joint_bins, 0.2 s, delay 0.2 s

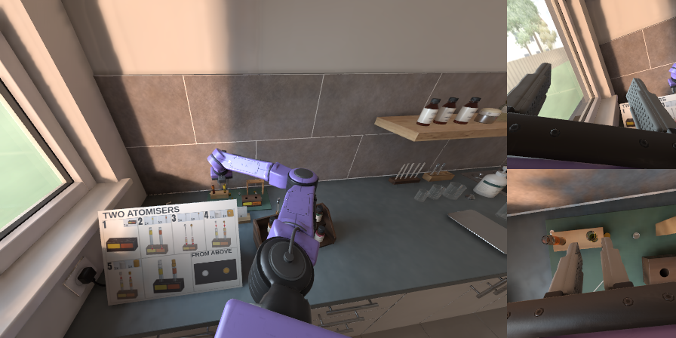R joints 101 102 79 92 38 88 32, 404 -712 130, 20 -43 -88, -91 -42 0, 26. L joints 157 92 76 138 119 24 -30, 344 143 593, 53 -82 23, -66 -56 -50, 94. Torso joints 824. Base. Head -75 33. Camera 74 -86 650, 22 -81 -54, -96 -26 0

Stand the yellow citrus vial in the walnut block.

128 123 120 117 137 115 131 70 128 128 128 128 128 128 128 255 128 128 128 128 128 128
